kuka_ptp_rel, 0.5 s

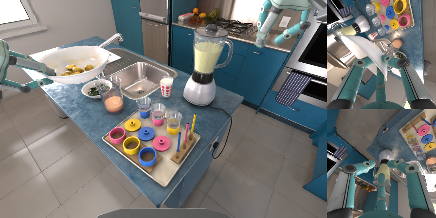R joints 147 37 -122 93 146 -105 8, 517 -261 508, 35 -13 -93, 34 94 0, 33, tips 0 -25 147, 21 12 146, -21 12 146. L joints 79 74 -40 124 126 -96 46, 455 297 429, 59 -41 -69, -57 40 -72, 0, tips 0 6 146, 5 -7 145, -5 -7 146. Torso joints 504. Base. Head 0 43. Camera 106 2 644, 73 0 -68, 0 -100 0

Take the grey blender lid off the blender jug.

R: PTP_REL {A1 0.08, A2 -0.27, A3 0.00, A4 0.04, A5 0.11, A6 0.02, A7 0.21}
R: GRIP(33.5)
L: PTP_REL {A1 -0.30, A2 0.36, A3 0.18, A4 -0.11, A5 0.09, A6 0.31, A7 -0.52}
L: GRIP(55.1)
SET_base({forward 29.7, left -136.9, turn_left 13.40})
